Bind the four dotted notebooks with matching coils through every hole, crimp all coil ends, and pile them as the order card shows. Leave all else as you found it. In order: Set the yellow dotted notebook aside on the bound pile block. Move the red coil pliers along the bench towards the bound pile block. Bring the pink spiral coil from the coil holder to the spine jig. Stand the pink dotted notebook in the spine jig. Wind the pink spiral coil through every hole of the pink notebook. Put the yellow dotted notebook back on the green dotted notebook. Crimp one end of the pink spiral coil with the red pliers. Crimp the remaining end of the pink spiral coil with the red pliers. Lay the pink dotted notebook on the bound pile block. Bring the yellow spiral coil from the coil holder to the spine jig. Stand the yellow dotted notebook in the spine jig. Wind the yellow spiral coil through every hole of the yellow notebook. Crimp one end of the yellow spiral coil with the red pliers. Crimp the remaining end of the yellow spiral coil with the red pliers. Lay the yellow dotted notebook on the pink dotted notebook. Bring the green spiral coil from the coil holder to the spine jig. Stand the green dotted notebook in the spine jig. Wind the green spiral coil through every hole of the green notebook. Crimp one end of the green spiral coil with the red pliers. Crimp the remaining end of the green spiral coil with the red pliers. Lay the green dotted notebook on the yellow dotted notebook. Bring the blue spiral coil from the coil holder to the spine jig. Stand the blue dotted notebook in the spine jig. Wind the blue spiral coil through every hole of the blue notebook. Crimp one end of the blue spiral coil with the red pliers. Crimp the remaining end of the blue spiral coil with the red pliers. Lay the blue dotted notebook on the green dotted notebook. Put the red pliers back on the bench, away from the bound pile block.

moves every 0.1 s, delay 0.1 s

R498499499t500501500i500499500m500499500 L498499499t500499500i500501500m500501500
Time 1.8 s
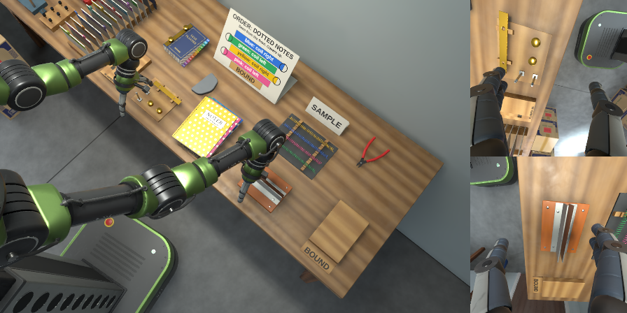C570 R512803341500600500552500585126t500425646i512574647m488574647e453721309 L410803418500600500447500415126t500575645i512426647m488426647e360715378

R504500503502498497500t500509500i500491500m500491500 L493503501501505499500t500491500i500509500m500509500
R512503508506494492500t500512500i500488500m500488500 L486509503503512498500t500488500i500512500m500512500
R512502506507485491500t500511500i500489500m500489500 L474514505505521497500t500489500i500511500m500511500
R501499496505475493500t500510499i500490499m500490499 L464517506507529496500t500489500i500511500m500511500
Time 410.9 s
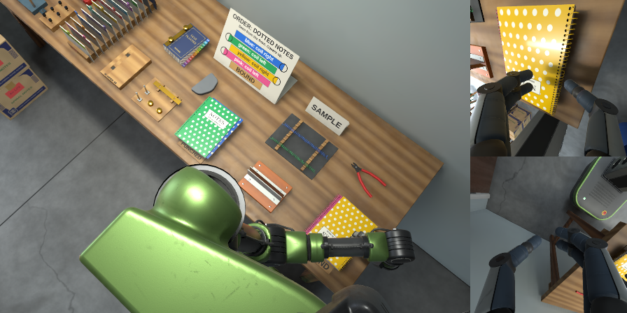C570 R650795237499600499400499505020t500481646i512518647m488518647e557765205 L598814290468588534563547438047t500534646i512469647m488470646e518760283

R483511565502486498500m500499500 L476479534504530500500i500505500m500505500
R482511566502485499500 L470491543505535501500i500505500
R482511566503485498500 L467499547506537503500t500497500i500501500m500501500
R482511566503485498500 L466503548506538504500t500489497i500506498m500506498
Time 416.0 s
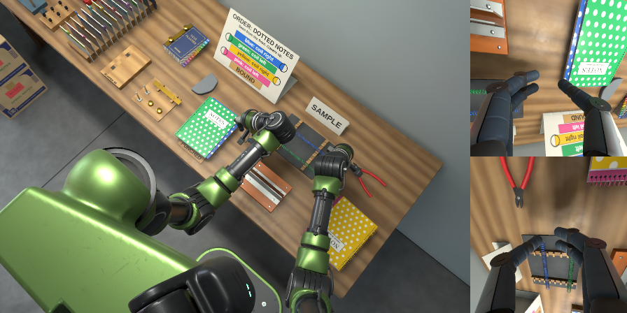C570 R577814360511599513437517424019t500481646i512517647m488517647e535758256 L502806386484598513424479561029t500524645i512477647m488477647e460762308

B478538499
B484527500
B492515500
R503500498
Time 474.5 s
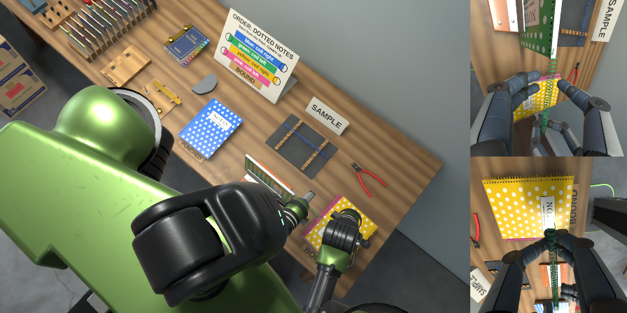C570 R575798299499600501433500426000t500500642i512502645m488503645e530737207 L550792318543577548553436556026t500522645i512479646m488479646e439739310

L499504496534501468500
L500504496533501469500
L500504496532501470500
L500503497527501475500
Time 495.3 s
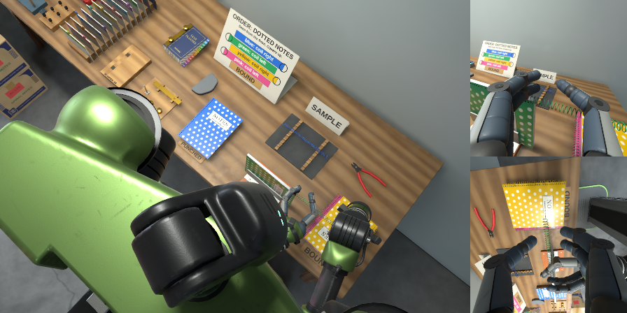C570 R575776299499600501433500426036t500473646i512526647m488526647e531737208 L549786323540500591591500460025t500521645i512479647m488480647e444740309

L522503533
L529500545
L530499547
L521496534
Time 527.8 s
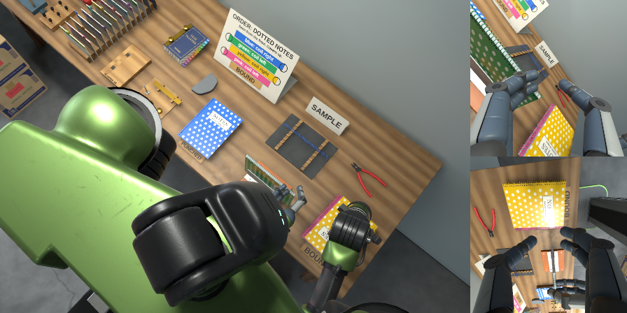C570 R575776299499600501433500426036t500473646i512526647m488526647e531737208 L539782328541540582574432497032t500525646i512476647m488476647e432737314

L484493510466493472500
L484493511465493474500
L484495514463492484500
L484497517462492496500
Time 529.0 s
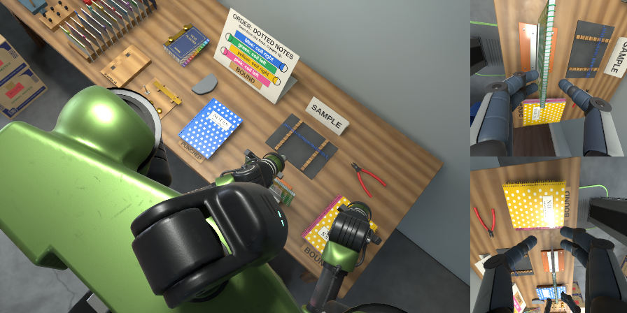C570 R575776299499600501433500426036t500473646i512526647m488526647e531737208 L526784342508599509566488574032t500525646i512476647m488476647e430736293

L498529503
L499533500
L498534499499500501500
L499532499
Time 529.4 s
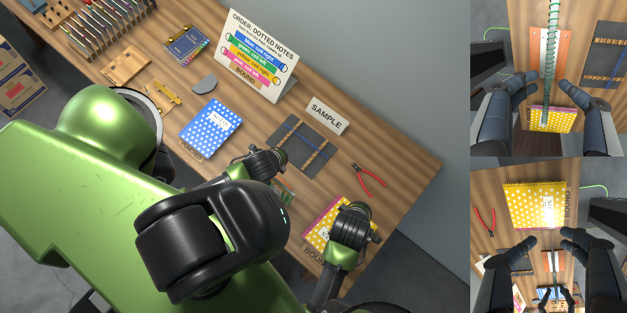C570 R575777299499600500433500426036t500473646i512526647m488526647e531737208 L526794343500600500567500574032t500525646i512476647m488476647e435738294

L499527499t500494500i500506500m500506500
L500517499
Lm500506500
Lt500494500i500506500m500506500
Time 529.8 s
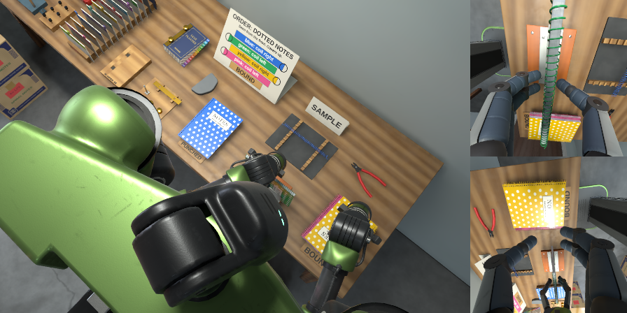C570 R575777299499600501433500426036t500473646i512526647m488526647e531737208 L526801343500600500567500574021t500520646i512481647m488481647e436738294

Lt500494500i500506500m500506500
Lt500494500i500506500m500506500
Lt500494500i500506500m500506500
Lt500494500i500506500m500506500
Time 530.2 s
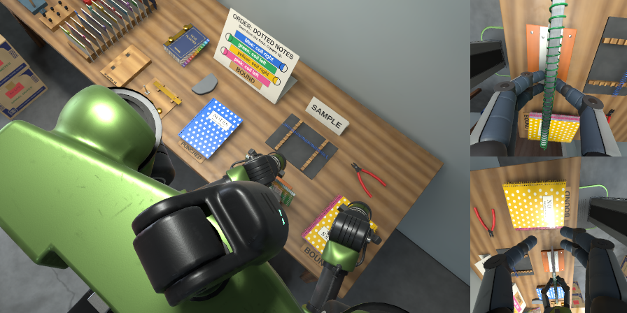C570 R575776299499600501433500426036t500473646i512526647m488526647e531737208 L526801343500600500567500574008t500513646i512488647m488488647e436738294

Lt500494500i500506500m500506500
Lt500497499i500503499m500503499
Lt500488494i500510495m500510495
Lt500480488i500516491m500516491
Lt500476486i500519490m500519490
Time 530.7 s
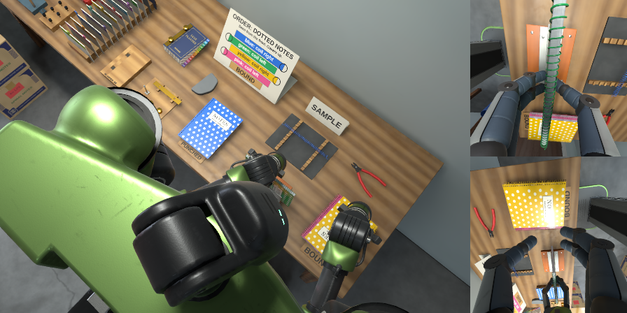C570 R575777299499600501433500426036t500473646i512526647m488526647e531737208 L526801342500600500567500574003t500511646i512490647m488490647e436738294

hold
Li500519491m500519491
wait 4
L500499500
hold
L500499500
hold
hold
R508502509500501500500t500494500i500506500m500507500 L499487499
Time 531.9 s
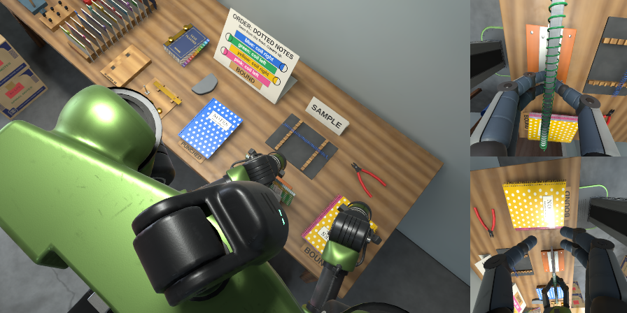C570 R575776299499600501433500426036t500473646i512526647m488526647e531737208 L526802343500600500567500574002t500509645i512490646m488490647e436738294

R518504519500502500500t500485500i500515500m500515500 L499474499
R530507531500503500500t500478500i500522500m500523500 L499462499
R537509539500504499500t500481500i500519500 L501457500500499499500
R542510543500505499500 L507454504500497495500
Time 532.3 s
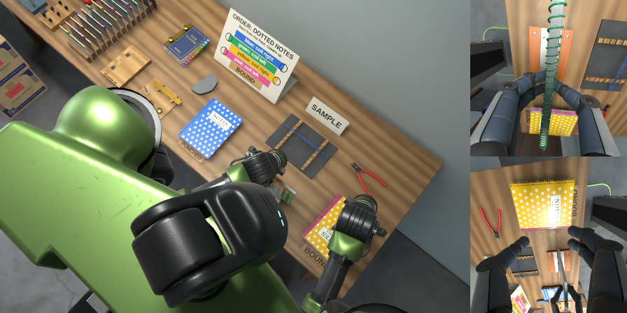C570 R583779308499600500431500428074t500454646i512545647m488545647e534740219 L526791342500600500567500574002t500509645i512490646m488490647e435738294

R544510545500505499500 L516454509499493489500
R544510544500505500500 L528461515499487482500
R543510544500505499500 L537470519498483476500
R543510544500505499500 L542477522498481472500
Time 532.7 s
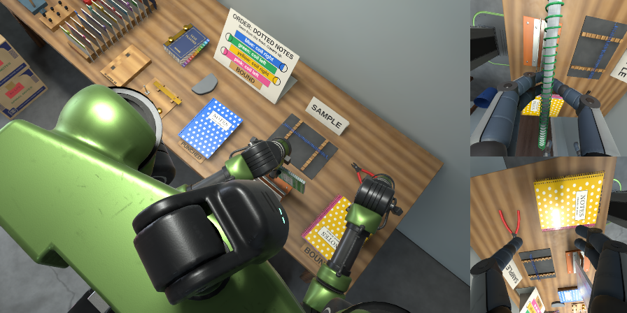C570 R597782323499600500427499432083t500449646i512550647m488549647e543741237 L534778347517598500557490582002t500509645i512490647m488490647e438738294

R543510544500505499500 L544480523498482469500
R542510544501505499500 L543481524497482468500
R541509543501505499500 L543481523497483468500
R536508537501504499500 L543481523497483468500
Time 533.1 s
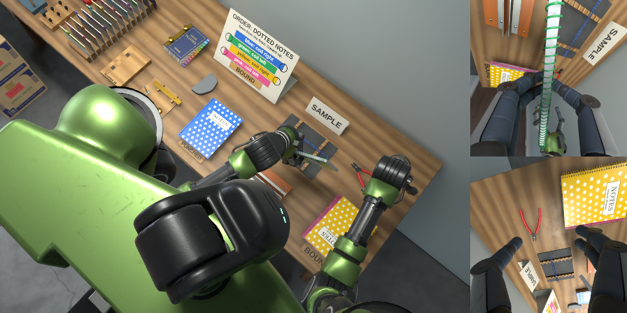C570 R612786338500600500423499436083t500449646i512550647m488549647e554737253 L550772355550586504532477592002t500509645i512490647m488490647e441739295

R529506529 L544481523496484467500
R517504517500502500500 L545482523496485467500
R507501508 L546482523495486467500
L547483522495486467500
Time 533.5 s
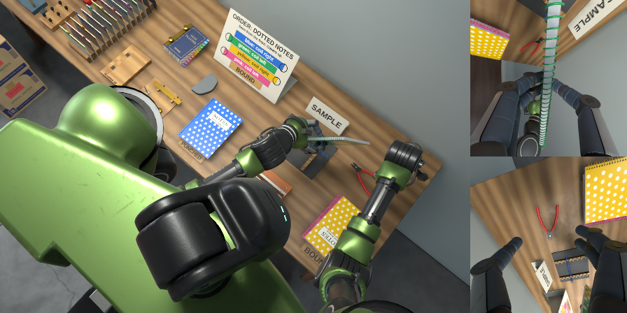C570 R619788346500600499421499438083t500449646i512550647m488549647e560733262 L566766364577563512505474597002t500509645i512490646m488490647e446740297

L549483523494486466500
L552483524493487466500
L555483524492488467500
L557484525491489468500t500479488m500520490
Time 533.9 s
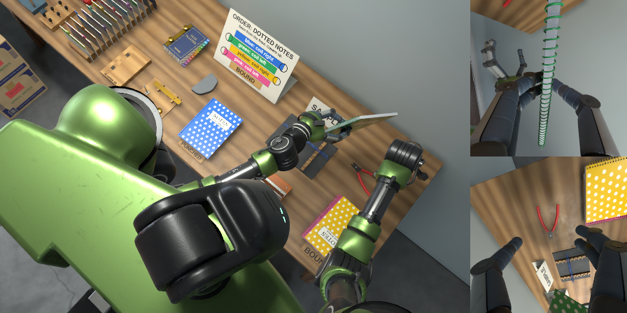C570 R619788346500600500421500439083t500449646i512550647m488549647e560733262 L583760372592531522482484597002t500509645i512490646m488490647e458741304

L556484524491489470500
R500499499 L549485520493491474500
L539487516494493479500
L523491509497496487500
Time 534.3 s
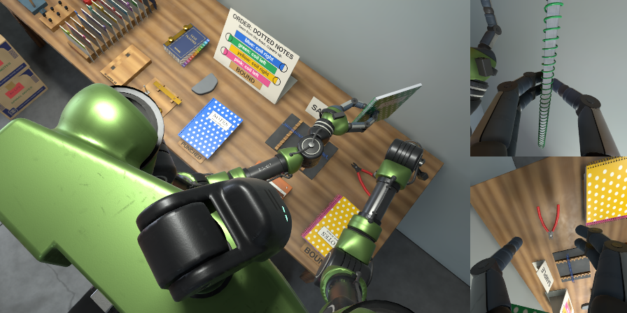C570 R620788347500600500421500439083t500449646i512550647m488549647e560733262 L601755380595505531469500595002t500509644i512490646m488490647e475739311

L510494504498498493500
hold
hold
hold
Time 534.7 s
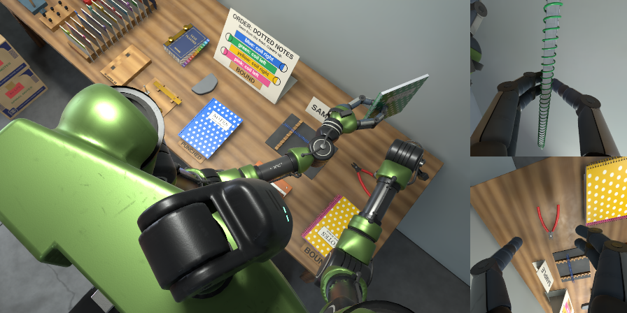C570 R619788346500600500421500439083t500449646i512550647m488549647e560733262 L604754381595499532468504595002t500509644i512490646m488490647e478738313

hold
hold
L499500499
R499503499e500504501 L499503499e502503501
R499510499e500510501 L499509499e502510501
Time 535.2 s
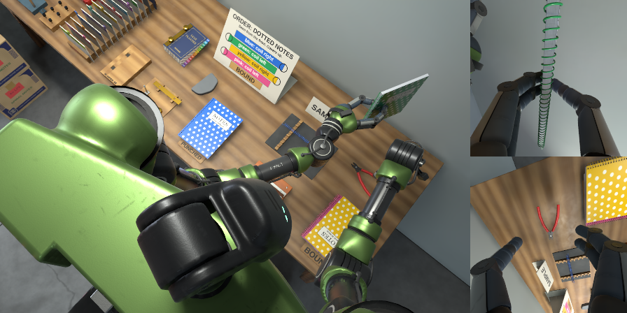C570 R620788346500600500421499439083t500449646i512550647m488549647e560734262 L604754382595500532468504595002t500509644i512490646m488490647e478738313

R498519499e500519501 L499518499e502518501
R499526499e500524501 L499526500e502524501
R499531500e500527501 L499532500e502526501
R500532500e501527501 L499532500e502527501
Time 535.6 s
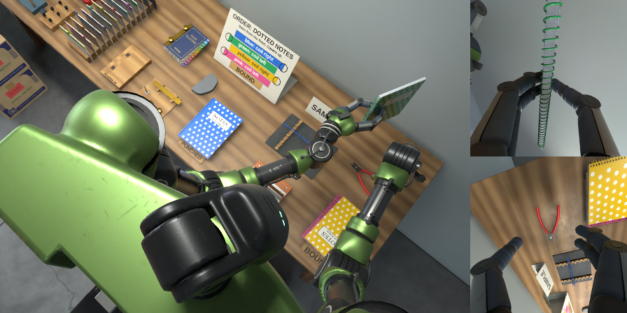C570 R619795346500600500421500439083t500449646i512550647m488549647e560741262 L604760381595500532468504595002t500509644i512490646m488490647e479745313

R499529500e501527501 L499529499e502527501
R499526499e500527501 L499525499e501527501
R499525499e500527500 L499525499e501527501
R499526499e500527501 L498525499e501527501
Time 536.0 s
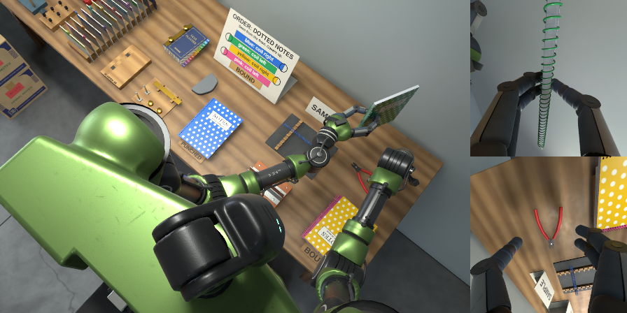C570 R619805346500600500421500439083t500449646i512550647m488549647e560750262 L604771382595500532468504595002t500509644i512490646m488490647e479754313

R499526499e501527501 L499526499e501527501
R499526500e501527501 L499526499e501527501
R499524500e501527501 L499524499t500479489i500520490m500521489e501527501
R499518500e501526501 L499518499e500526500
